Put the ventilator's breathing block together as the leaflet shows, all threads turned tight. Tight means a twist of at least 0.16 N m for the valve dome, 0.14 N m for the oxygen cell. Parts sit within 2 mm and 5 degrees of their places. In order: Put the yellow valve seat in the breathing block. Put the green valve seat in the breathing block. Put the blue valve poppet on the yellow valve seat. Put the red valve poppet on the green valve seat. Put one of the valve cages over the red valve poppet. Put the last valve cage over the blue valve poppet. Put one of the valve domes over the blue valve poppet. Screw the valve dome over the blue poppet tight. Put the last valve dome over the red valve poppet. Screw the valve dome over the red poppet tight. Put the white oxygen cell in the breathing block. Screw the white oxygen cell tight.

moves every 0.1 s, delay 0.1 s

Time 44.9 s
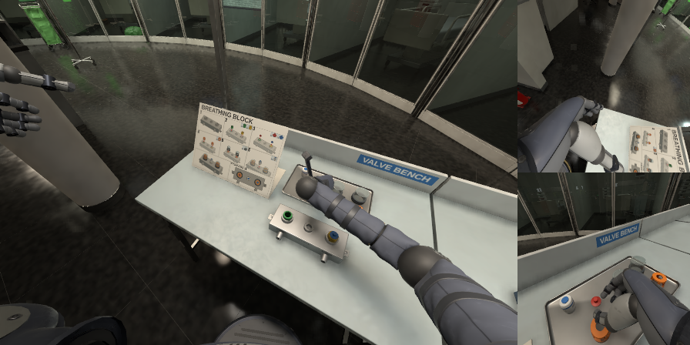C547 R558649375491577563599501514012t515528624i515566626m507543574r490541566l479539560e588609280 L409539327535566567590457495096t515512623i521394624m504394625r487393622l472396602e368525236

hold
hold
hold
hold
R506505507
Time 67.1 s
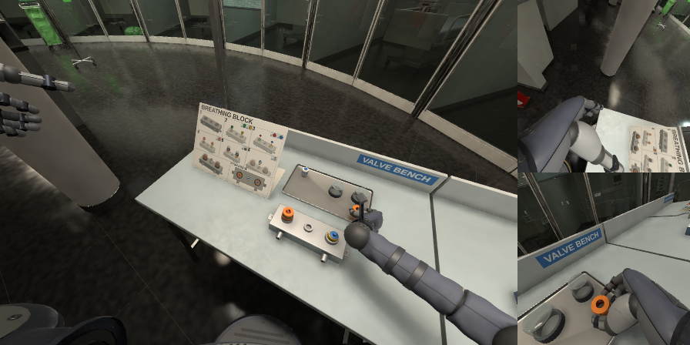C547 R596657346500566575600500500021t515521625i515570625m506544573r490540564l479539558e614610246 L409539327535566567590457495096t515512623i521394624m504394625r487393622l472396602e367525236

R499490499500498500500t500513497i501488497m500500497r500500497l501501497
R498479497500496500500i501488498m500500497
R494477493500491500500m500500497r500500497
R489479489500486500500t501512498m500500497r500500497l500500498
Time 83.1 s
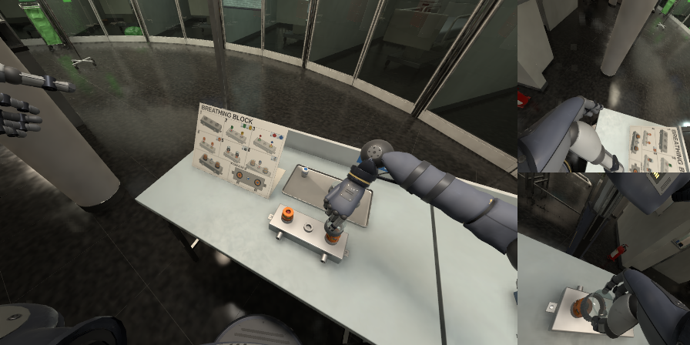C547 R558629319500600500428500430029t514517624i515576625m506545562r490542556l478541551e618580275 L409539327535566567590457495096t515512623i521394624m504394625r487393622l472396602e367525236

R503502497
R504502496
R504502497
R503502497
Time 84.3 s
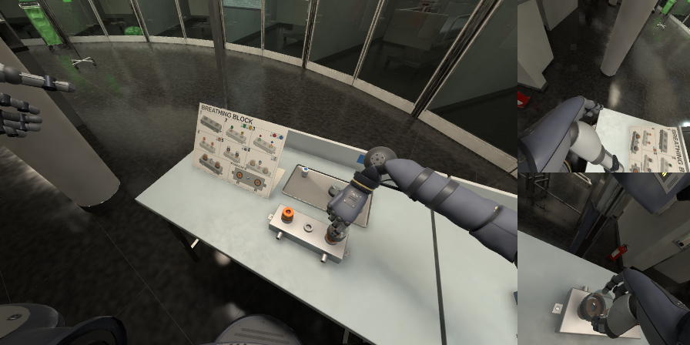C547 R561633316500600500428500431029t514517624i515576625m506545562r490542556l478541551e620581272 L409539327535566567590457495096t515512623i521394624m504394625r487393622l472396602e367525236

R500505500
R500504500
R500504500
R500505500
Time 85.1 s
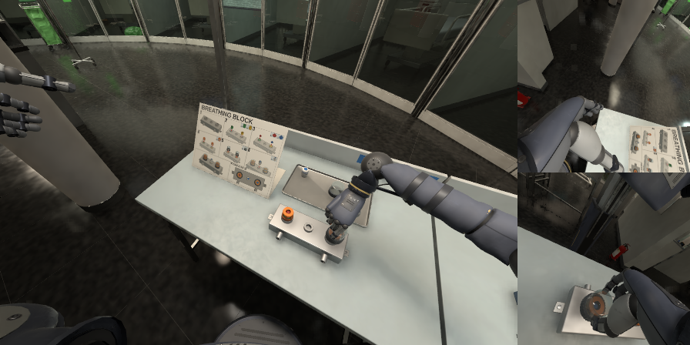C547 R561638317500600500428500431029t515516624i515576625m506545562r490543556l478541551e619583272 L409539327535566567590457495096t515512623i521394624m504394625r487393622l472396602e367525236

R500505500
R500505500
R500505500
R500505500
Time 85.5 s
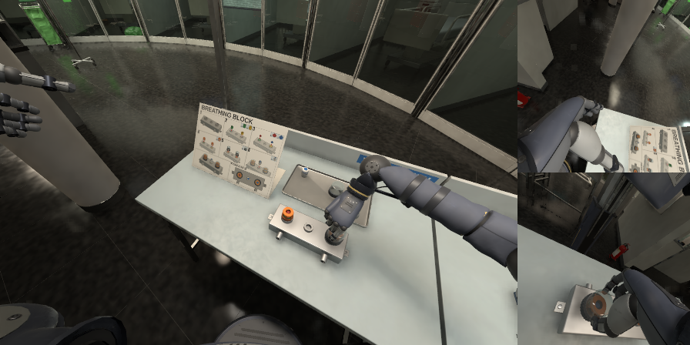C547 R561640316500600500428500431029t515516624i515576625m506545562r490543556l478541551e619584272 L409539327535566567590457495096t515512623i521394624m504394625r487393622l472396602e367525236

R500505500
R500504500
R500503500
R501503500
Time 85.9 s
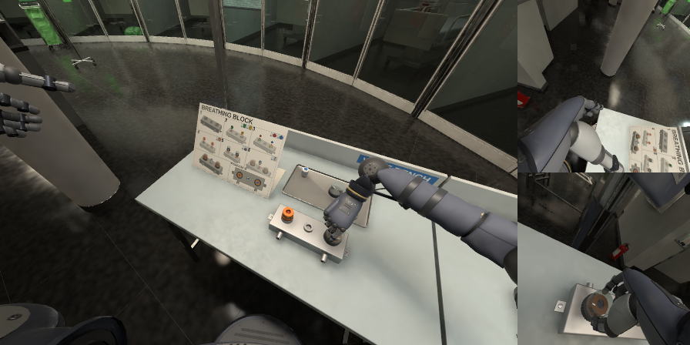C547 R561642317500600500428500431029t515516624i515576625m506545562r490543556l478541551e619584272 L409539327535566567590457495096t515512623i521394624m504394625r487393622l472396602e368525236

hold
hold
R502502499500521500500e512496485
R501502499500543500500
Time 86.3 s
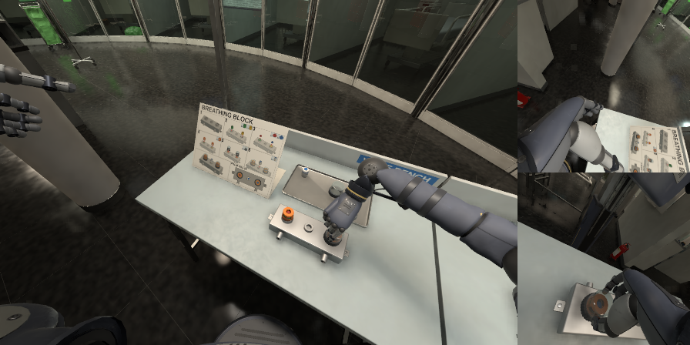C547 R561642317500600500426500433029t514517624i515576625m506545562r490543556l478541551e621584270 L409539327535565567590457495096t515512623i521394624m504394625r487393622l472396602e368525236

R502502498500552500500t501511498i501488498
R502502498500552500500
R501502498500551500500
R500502499500549500500t504509499i502488498
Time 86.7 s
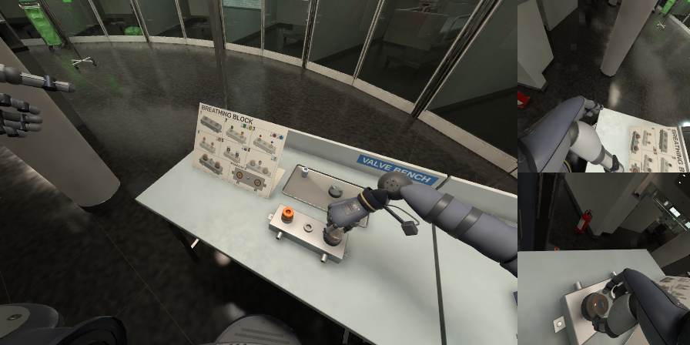C547 R561642317501600500400501493029t513517624i514577625m506545562r490543556l478541551e628582258 L409539327535565567590457495096t515512623i521394624m504394625r487393622l472396602e367525236

R500501499500544501500
R500501498500540501500
R500502498500538500500
R499502498500538500500
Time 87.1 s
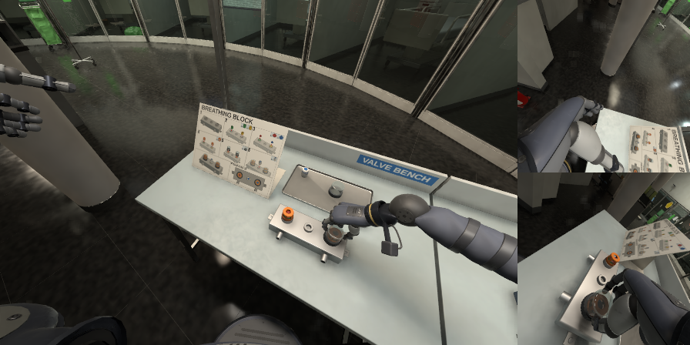C547 R561642317501600500421501562029t514517624i515577625m506545562r490543556l478541551e633579245 L409539327535566567590457495096t515512623i521394624m504394625r487393622l472396602e367525236

R499501498500539500500
R499501499500541500500
R499501499500546500500
R499501500501551500500
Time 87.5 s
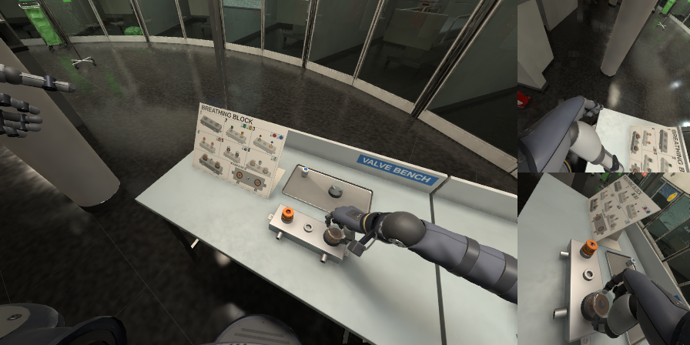C547 R561642317501600499461501592029t514517624i515577625m506545562r490543556l478541551e632583244 L409539327535566567590457495096t515512623i521394624m504394625r487393622l472396602e367525236

R498501500501553500500
R498501500500553500500
R499501501500553500500e458542529
R499501501500547499500
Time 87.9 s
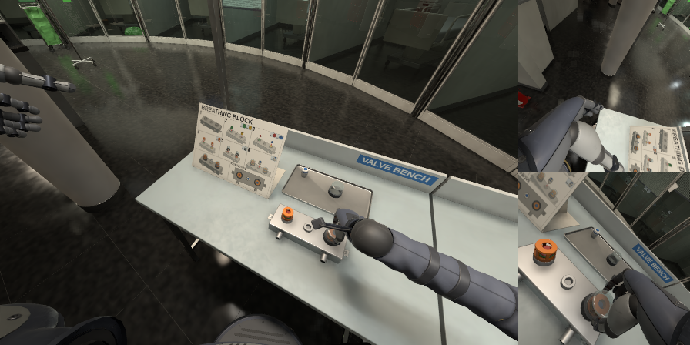C547 R560643317499600500545500589029t514517624i515577625m506545562r490543556l478541551e616605253 L409539327535566567590457495096t515512623i521394624m504394625r487393622l472396602e367525236

R497501501500532499500e473516524
R497501501500519500500i501490499e498481533
R498501500500515500500e510459542
R500500500499515500500e507457540
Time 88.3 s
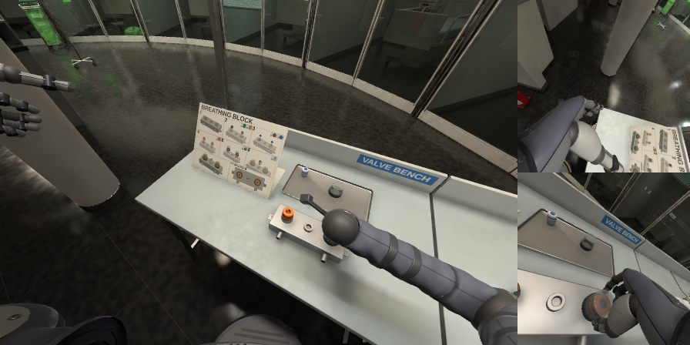C547 R560642317500600500577500564029t513517624i515577625m506545562r490543556l478541551e611605262 L409539327535566567590457495096t515512623i521394624m504394625r487393622l472396602e367525236

R500500501499515500500e501463534
R500500501499515500500e497470528
R500501500499518500500e493472527
R500501501500532501500e485466534
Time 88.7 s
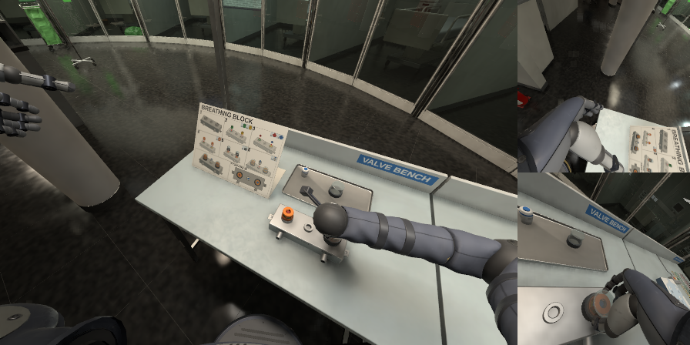C547 R561642317500600500591500542029t514517624i515577625m506545562r490543556l478541551e611586280 L409539327535565567590457495096t515512623i521394624m504394625r487393622l472396602e368525236

R500500501500541500500e482468533
R500500501499528500500
R500500501499510500500e496494506
hold
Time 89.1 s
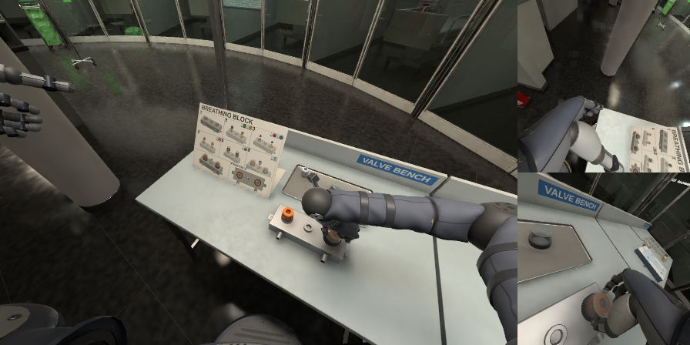C547 R561643317500600500600500502029t514517624i515577625m506545562r490543556l478541551e607579288 L409539327535566567590457495096t515512623i521394624m504394625r487393622l472396602e368525236

hold
Rt502507499i500492499
Rt500502500i500498500
Rt500499500i500501500
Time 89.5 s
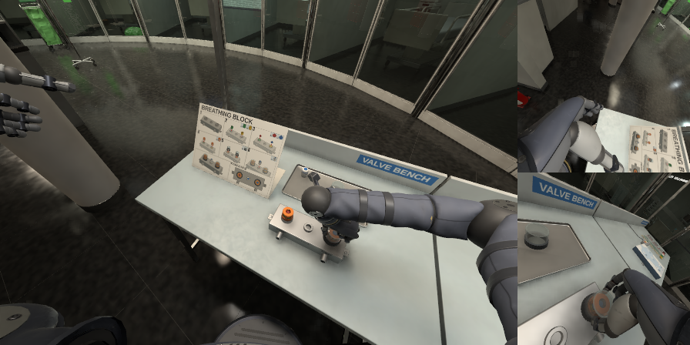C547 R561643317500600500600500501029t514517624i515577625m506545562r490543556l478541551e606578289 L409539327535565567590457495096t515512623i521394624m504394625r487393622l472396602e367525236

Rt500498500i501503500
Rt500497500i500503500
Rt500495500i500504500m500500501
Rt501495500i500504500m500499505r500500503l501498503
Rt501497500m500499506r500497506l500498505
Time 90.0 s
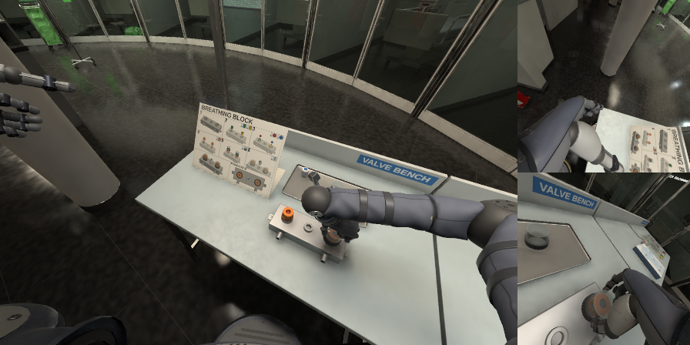C547 R561643317500600500600500500035t514513624i515580625m506545563r490543556l478541551e606578289 L409539327535566567590457495096t515512623i521394624m504394625r487393622l472396602e367525236

Rm500500506r500498504l500499504
Rm500500506r500497504l500499502
R500500500500495500500m500499505r500498503l500500502e501493502
R500500500500476500500m500499504e506480502
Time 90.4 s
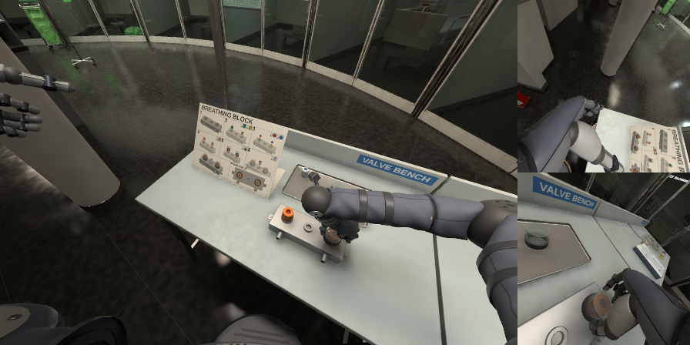C547 R561643317500600500600500500039t515510624i515583625m506545570r490541561l478540555e606578289 L409539327535566567590457495096t515512623i521394624m504394625r487393622l472396602e367525236

R500500500500458500500r500500502
R500500499500450500500l500500502e522475488
R500500498500449501500m500500501r500501501
R500499499500449501500r500501501
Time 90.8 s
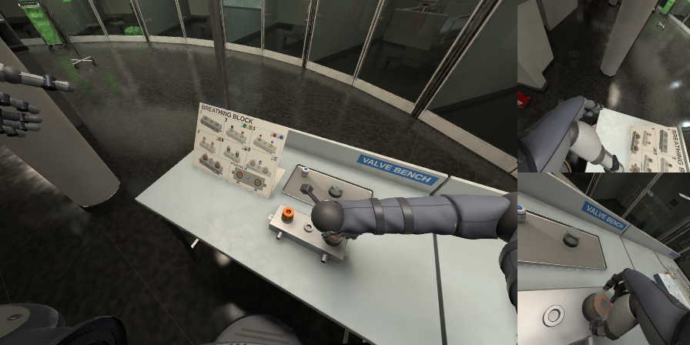C547 R561643317500600500586500551038t515510624i515583625m506544574r490539564l478539557e612569287 L409539327535566567590457495096t515512623i521394624m504394625r487393622l472396602e368525236

R500499499500449500500r500501501l501500501
R501500499500448500500r500500501l501500501
R501500499500448501500
R501500499500450501500e525490457
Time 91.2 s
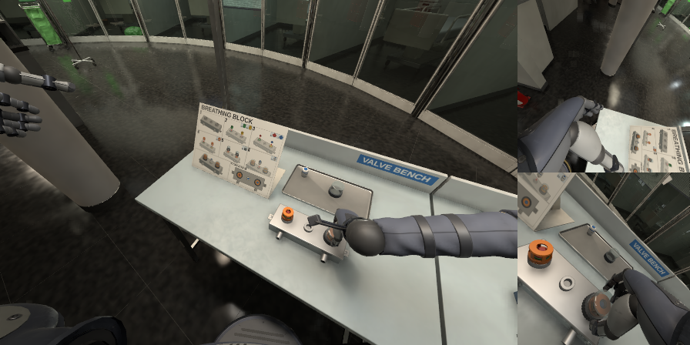C547 R560643316501600499515501599038t515510624i515583625m506544574r491540566l479539559e628559268 L409539327535566567590457495096t515512623i521394624m504394625r487393622l472396602e367525236

R501500500500451501500
R501500501500455501500
R500499502500459501500
R500499502500465501500
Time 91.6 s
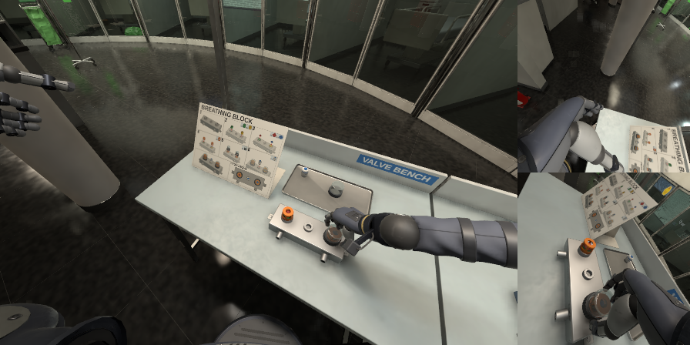C547 R560643316501600499447501585038t515510624i515583625m506544574r491540566l479539559e631551262 L409539327535565567590457495096t515512623i521394624m504394625r487393622l472396602e367525236

R501499503501476501500e487468520
R501499502501484500500e492484511
R501500500500487500500
R501500500500487500500e498498504
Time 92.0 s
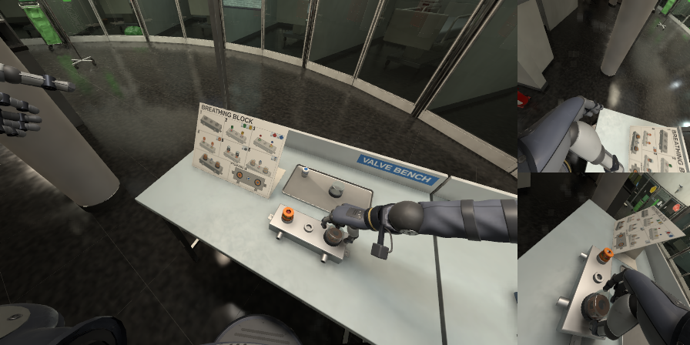C547 R561642316500600500423500563038t515510624i515583625m506544574r491540566l479539559e629542266 L409539327535566567590457495096t515512623i521394624m504394625r487393622l472396602e368525236

R500500501500487500500
R499500500500486500500
R499500499500486500500
R500500499500479500500e508531489
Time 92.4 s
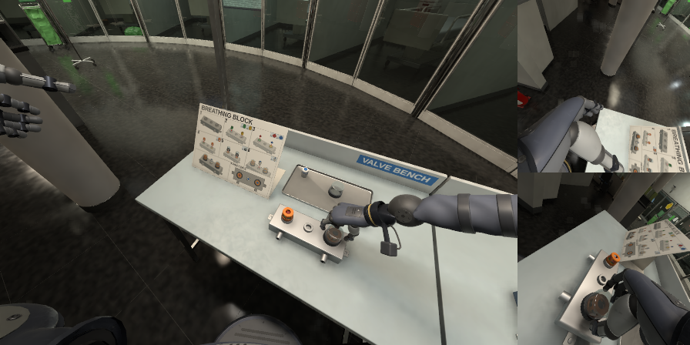C547 R561643317500600500410500545038t515510624i515583625m506544574r491540566l479539559e630547265 L409539327535566567590457495096t515512623i521394624m504394625r487393622l472396602e367525236

R501500499500469500500
R502500499500462500500
R499500501500456500500
R499501501499451500500
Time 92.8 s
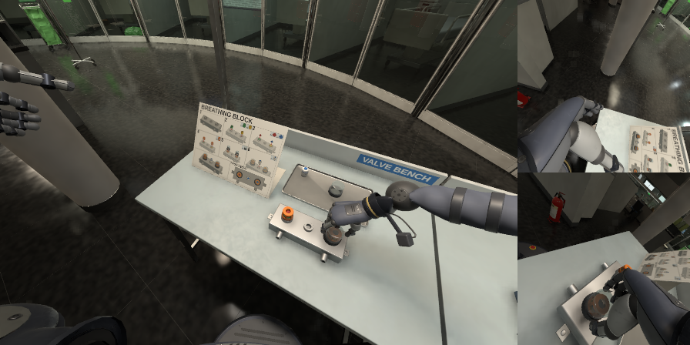C547 R561642317500600500400500506038t515510624i515583625m506544574r491540566l479539559e629555266 L409538327535565567590457495096t515512623i521394624m504394625r487393622l472396602e367525236

R499500500500448500500e476507535
R500499500500451500500
R500500500500470500500
R501501499500489499500
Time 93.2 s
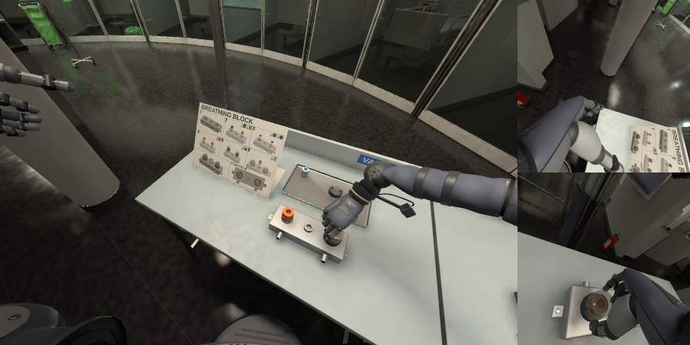C547 R560642317500600500422500437038t515510624i515583625m506544574r491540566l479539559e620560279 L409539327535566567590457495096t515512623i521394624m504394625r487393622l472396602e367525236

R501500499500498499500
hold
Rt500504500i500495500
Rt500505500
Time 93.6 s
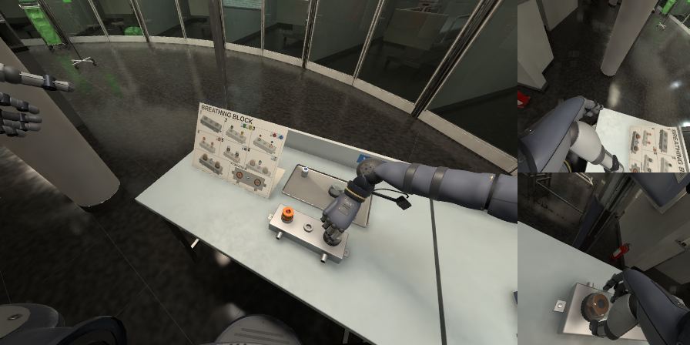C547 R560643317500600500429500430038t515510624i515583625m506544574r491540566l479539559e618560282 L409539327535565567590457495096t515512623i521394624m504394625r487393622l472396602e367525236

Ri500495500
Rt500504500i500495500
Rt500504500i500495500
Rt500499500i500499500
Rt501503500i501496500m500500499
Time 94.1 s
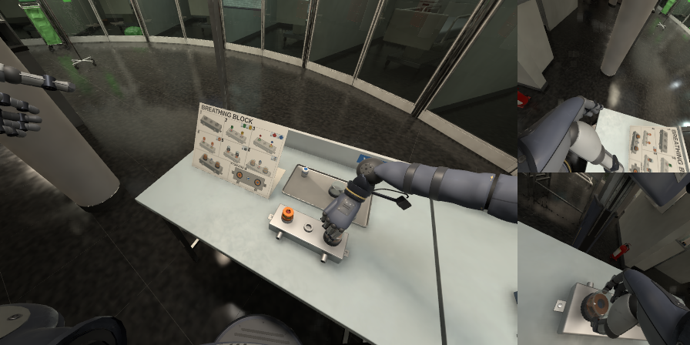C547 R560643317500600500428500430030t515515624i515577625m506544574r491540566l479539559e618560282 L409539327535566567590457495096t515512623i521394624m504394625r487393622l472396602e367525236

Rt501508499i501492499m500500497r500500498l500500498
R501500500500504500500t501510499i501491499r500500497
R501500500500522500500t501510499i501490499m500500497l501500497e512496486
R500500500500541500500t501510499i501489499m500500497r500500497
R501500500500550500500m500500497r500500497l501500498
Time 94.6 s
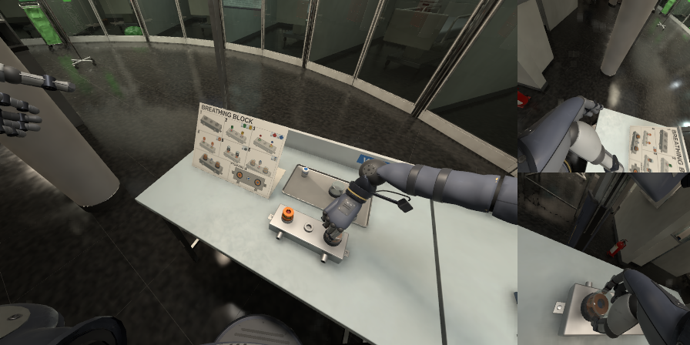C547 R561643316500600500419500441029t515516624i515576625m506544571r491540563l479539557e621559279 L409539327535566567590457495096t515512623i521394624m504394625r487393622l472396602e368525236

R501500500501551500500m500500497l500500498e522492466
R500500500501545500500m500500497r499500497l500500498
R500500500501539500500
R501501500500535500500m500500497r500501497l500501498e506484488 Le500500499
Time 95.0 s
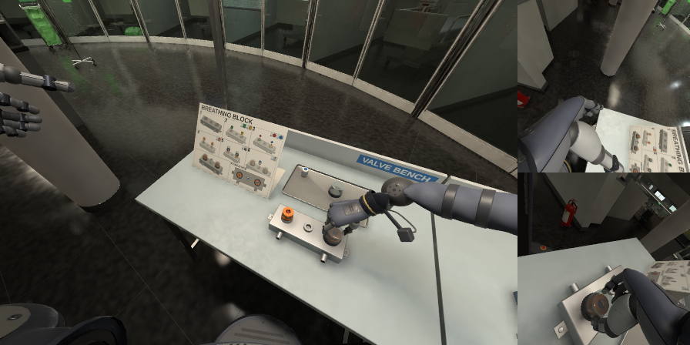C547 R560643317501600500400501509028t514517624i516576626m506544568r491540560l479539554e629557266 L409539327535565567590457495096t515512623i521394624m504394625r487393622l472396602e367525236

R501501500500529500500
R500500500500524500500m500500497r500501498l500501498e503494494
R500500500500522500500e506508489
R500500499500522501500
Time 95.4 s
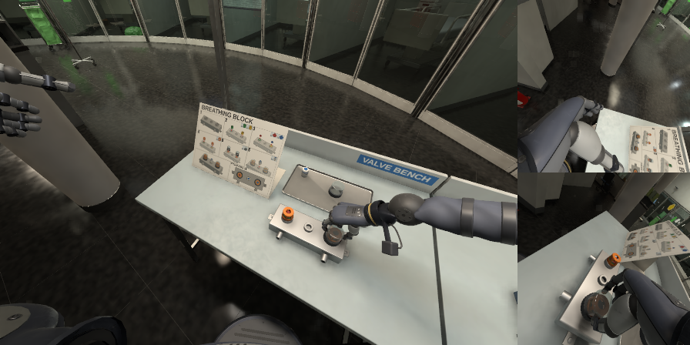C547 R561643317500600500416501555029t514516624i516576626m506544564r490540557l479541552e632553260 L409539327535566567590457495096t515512623i521394624m504394625r487393622l472396602e368525236

R500501499500525500500t502510499i500490498m500501499r500501499l500501499e506525482
R500501500500531499500
R501500500500535499500
R501500500500540500500t503509499r499502499
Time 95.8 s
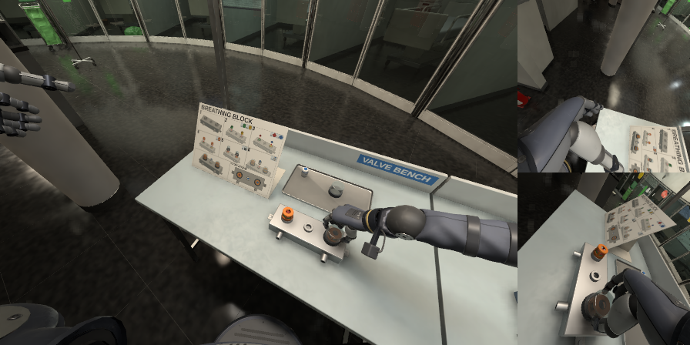C547 R560643317500600499440501580029t514517624i515576625m506544563r490541557l478541551e634560255 L409539327535566567590457495096t515512623i521394624m504394625r487393622l472396602e367525236

R501501501500547500500
R501500501500551500500
R501500500501552499500
R500500500500553499500e473528538
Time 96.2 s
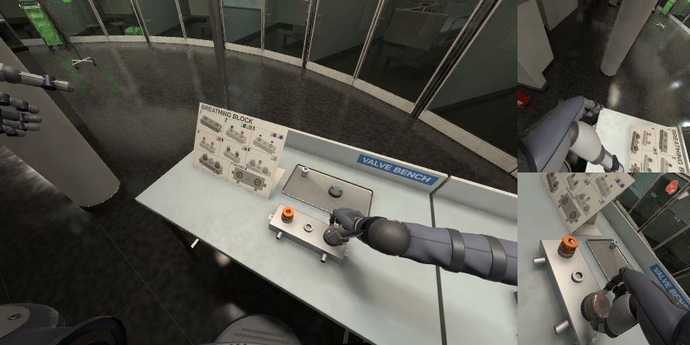C547 R561643317499600499502501600029t515516624i515576625m506545563r490543556l478542551e631571259 L409539327535566567590457495096t515512623i521394624m504394625r487393622l472396602e367525236

R500500500500553499500
R500500500500552499500
R500500500499552499500e465523531
R500501500498552499500e468499538
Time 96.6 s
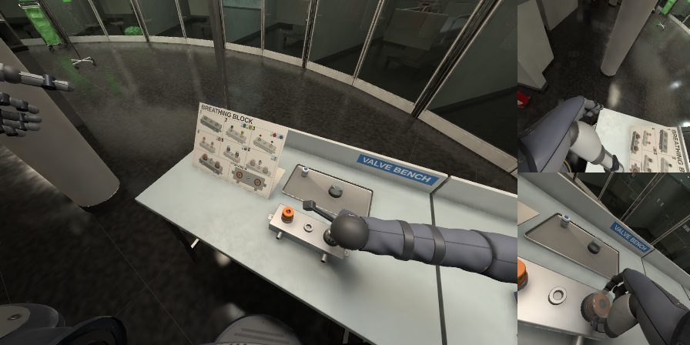C547 R561643317499600501572500569029t515516624i515576625m506545563r490543556l478542551e619583273 L409539327535566567590457495096t515512623i521394624m504394625r487393622l472396602e367525236

R500500500499552499500e471477542
R500499500499541499500e479476531
R500499500499520499500
hold
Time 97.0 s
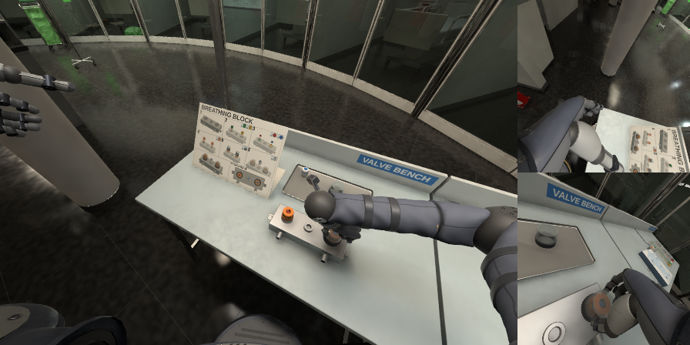C547 R561643317500600501600500505029t514516624i514576625m506545563r490543556l478542551e608579287 L409539327535566567590457495096t515512623i521394624m504394625r487393622l472396602e368525236

R500500499499501500500
hold
hold
Rt500505500i500495500
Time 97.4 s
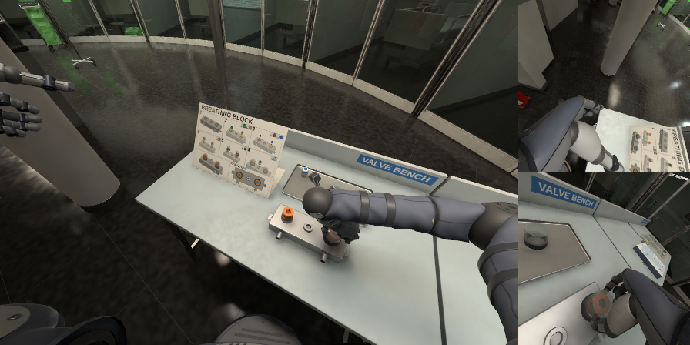C547 R561643317500600501600500500029t515516624i515576625m506545563r490543556l478542551e607579288 L409539327535566567590457495096t515512623i521394624m504394625r487393622l472396602e367525236

Rt499500500i500499500
Rt500498500i500501500
Rt500497500i500503500
R500500500t500496500i500504500
Rt500495500i500506500m500499503r500499502l500499501
Rt500497500m500499506r501497503l501497503
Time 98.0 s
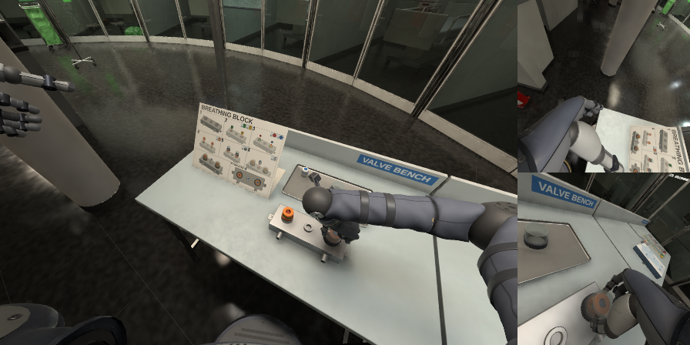C547 R561643317500600500600500500035t515512625i514580626m506545563r490543556l478542551e607579288 L409539327535566567590457495096t515512623i521394624m504394625r487393622l472396602e367525236

Ri501503500r500498506l501498505
Rm500500506r500499504l500499503
Rm500500506r500500503l500500502
R500500500500488500500r500501504l500500502e503486503
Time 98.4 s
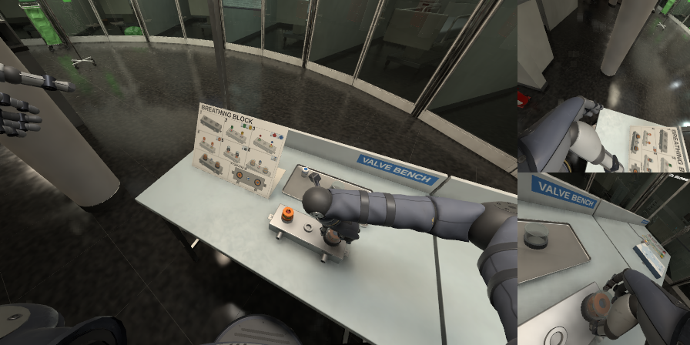C547 R561643317500600500600500500039t515510624i515583626m506544569r490540561l479539555e607579288 L409539327535566567590457495096t515512623i521394624m504394625r487393622l472396602e367525236

R500500500500468500500e510474501
R501499500500454500500m500500501
R501499500500449500500r500500502l500500502e523477484
R500500499500448500500
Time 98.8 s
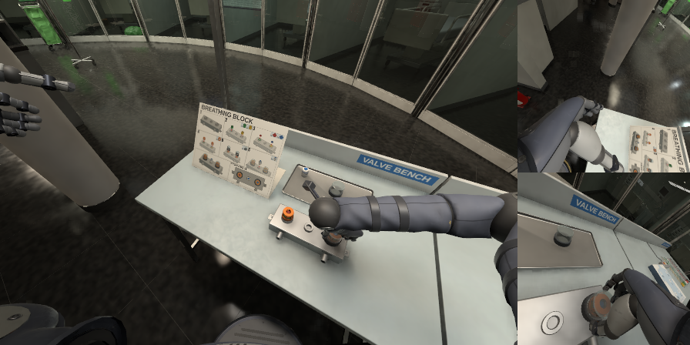C547 R561643317500600500591500540039t515510624i515584626m506543574r490541565l478539557e611570287 L409539327535566567590457495096t515512623i521394624m504394625r487393622l472396602e368525236

R500500499500448500500r500499501
R500500500500449500500l501500501
R500499500500449500500l501500501
R500500500500448500500
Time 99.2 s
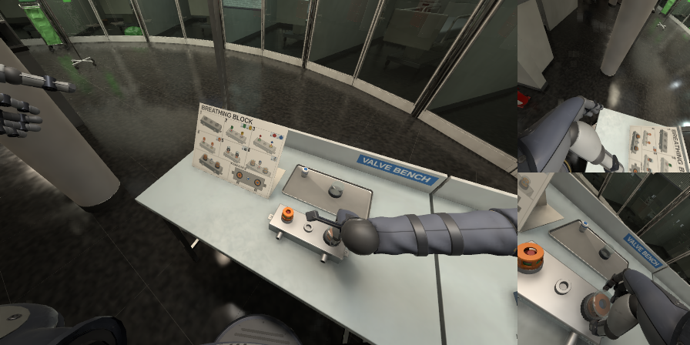C547 R561643317500600500536500593039t515510624i515584626m506543574r490540566l478539559e623562275 L409539327535566567590457495096t515512623i521394624m504394625r487393622l472396602e367525236

R500500500500448501500
R500500500499449501500
R499500500499450501500e498464502
R500499501500458501500e489458517
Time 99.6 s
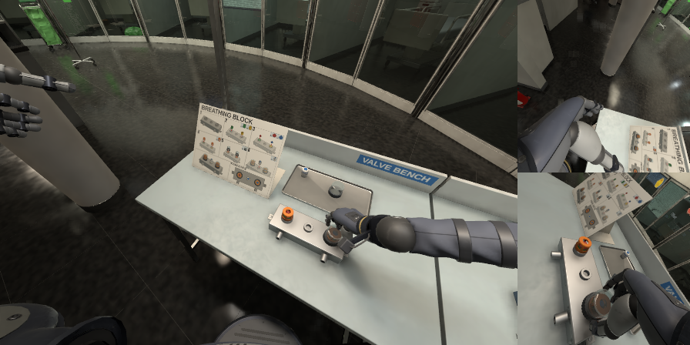C547 R560644316501600499460501591039t515510624i515584626m506543574r490540566l479539559e631554262 L409539327535565567590457495096t515512623i521394624m504394625r487393622l472396602e367525237

R502498503501473501500e490472514
R501499503500483501500e495490507
R501500500500487500500e497498504
R501500500500487500500e498500503
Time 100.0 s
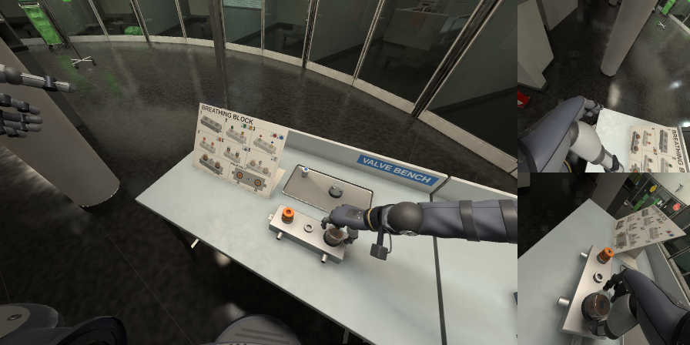C547 R561643316500600499423501564039t515510624i515584626m506543574r490540566l479539559e629543267 L409539327535566567590457495096t515512623i521394624m504394625r487393622l472396602e367526236

R501500501500487500500
R499500501500486500500
R499500500500486500500
R500500499500480500500e507528491
